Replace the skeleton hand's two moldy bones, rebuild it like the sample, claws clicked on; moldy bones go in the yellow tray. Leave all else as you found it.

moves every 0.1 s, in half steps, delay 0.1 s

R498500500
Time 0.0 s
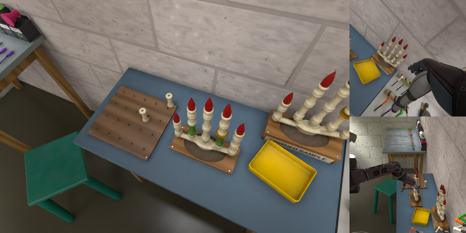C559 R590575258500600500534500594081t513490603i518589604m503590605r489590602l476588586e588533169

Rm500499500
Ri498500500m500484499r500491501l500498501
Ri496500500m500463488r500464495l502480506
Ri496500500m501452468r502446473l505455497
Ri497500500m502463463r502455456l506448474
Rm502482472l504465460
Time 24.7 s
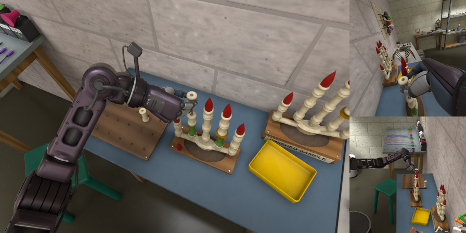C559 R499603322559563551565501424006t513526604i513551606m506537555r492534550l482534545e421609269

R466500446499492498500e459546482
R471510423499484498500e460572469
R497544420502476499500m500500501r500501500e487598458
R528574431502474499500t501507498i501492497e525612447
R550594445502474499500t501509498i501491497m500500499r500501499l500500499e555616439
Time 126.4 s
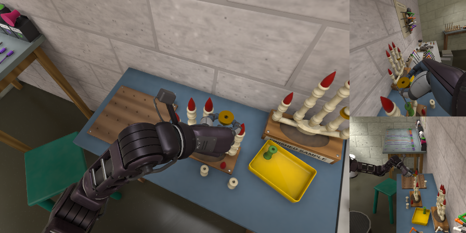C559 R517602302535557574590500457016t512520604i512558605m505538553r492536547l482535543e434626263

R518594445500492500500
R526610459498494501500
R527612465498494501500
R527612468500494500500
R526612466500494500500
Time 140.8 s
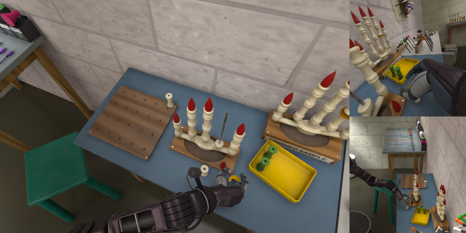C559 R521647290529558576593500464017t513519604i513560606m506536562r492534555l482533550e426651243

R382474533500490500500e456530455
R385472540500490500500e467522462
R387472544500490500500e478518467
R389472545500490500500e488514474
R388472548500490500500e497512481
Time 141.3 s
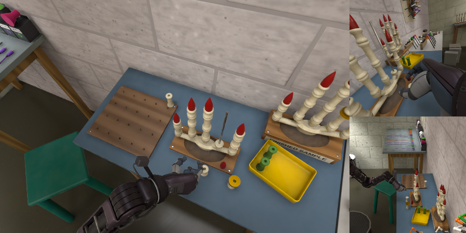C559 R493640299523558578596500472017t513519604i513560606m506536562r492534555l482533550e418656234

R389472553503490501500e506508491
R399480565503490501500e522502504
R415490581500488500500e537492519
R451506600500488500500e545482535
R488520611500488500500e541472547
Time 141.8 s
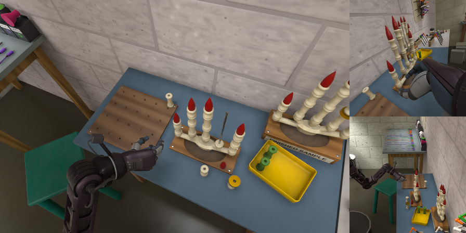C559 R468636316516557580598500480017t513519604i513560606m506536562r492534555l482533550e423655237

R521532614500488500500e546466551
R538536607500488500500e554460548
R546538602500490500500e558456548
R543536594500490500500e567450547
R535526570e562456536
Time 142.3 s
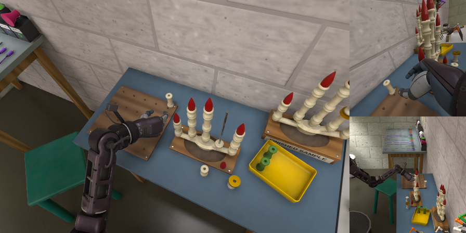C559 R475645343509558581599500489017t513519604i513560606m506536562r492534555l482533550e436645249

R524516544502496499500e549466523
R513506520
hold
hold
R499500498
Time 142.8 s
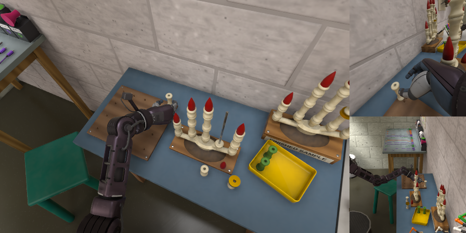C559 R479648351507557582600500492017t513519604i513560606m506536562r492534555l482533550e442641252

hold
hold
hold
R499512506
R499528517
R500538529
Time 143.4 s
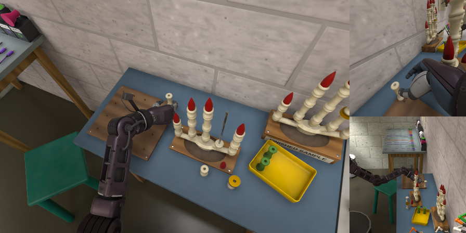C559 R479650352507557582600500492017t513519604i513560606m506536562r492534555l482533550e442639253

R501536533
R501528531
R501516526
R500504514
hold
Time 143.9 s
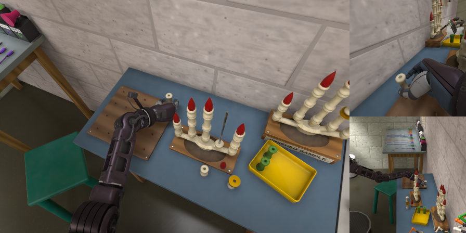C559 R480657360507557582600500492017t513519604i513560606m506536562r492534555l482533550e442631260

hold
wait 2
Rt500505500i500494500
hold
Ri500494500
Rt500504500i501494500
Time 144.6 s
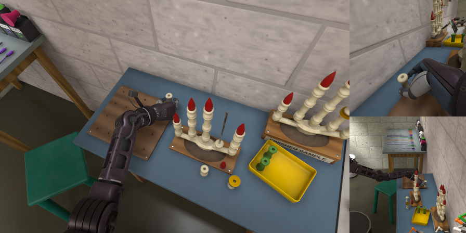C559 R480657360507557582600500492011t513523604i513555606m506536562r492534555l482533550e442631260

Ri501494500
Rt500503500i501494500
Rt500501500i500497499
Rt500506498i500493497m500500499r500500499l500500499
Rt500511497i501490496m500500497r500500497l500500498
